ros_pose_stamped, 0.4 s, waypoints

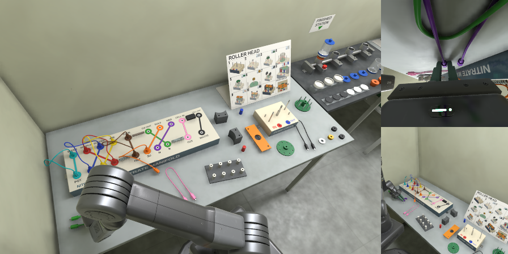R 465 174 16, 11 -74 -67, 99 14 0, 14. Base. Camera 58 265 1009, 45 -40 -80, -61 -79 5
pose: {position: {x: 0.4647, y: 0.1743, z: 0.0160}, orientation: {x: 0.600, y: 0.688, z: -0.266, w: 0.309}}
gripper: {position: 0.0142}
base: {forward: 0.0000, left: 0.0000, turn_left: 0.000}

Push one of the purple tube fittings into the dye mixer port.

pose: {position: {x: 0.4647, y: 0.1741, z: 0.0408}, orientation: {x: 0.600, y: 0.688, z: -0.266, w: 0.309}}
gripper: {position: 0.0002}
base: {forward: -0.0001, left: 0.0000, turn_left: 0.000}
